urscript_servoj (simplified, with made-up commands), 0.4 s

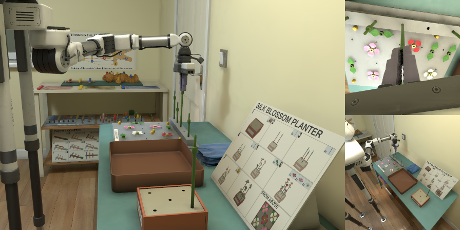R joints -65 97 88 76 83 95 148, 778 271 226, -1 -1 -100, 36 -93 1, 5. Torso joints 678. Base. Camera 434 -1248 466, 19 95 -23, 98 -19 2
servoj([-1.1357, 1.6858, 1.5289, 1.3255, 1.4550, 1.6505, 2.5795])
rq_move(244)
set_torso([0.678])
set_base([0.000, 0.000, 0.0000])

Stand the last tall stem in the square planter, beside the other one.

servoj([-1.1272, 1.7302, 1.4954, 1.2965, 1.4200, 1.6943, 2.5909])
rq_move(255)
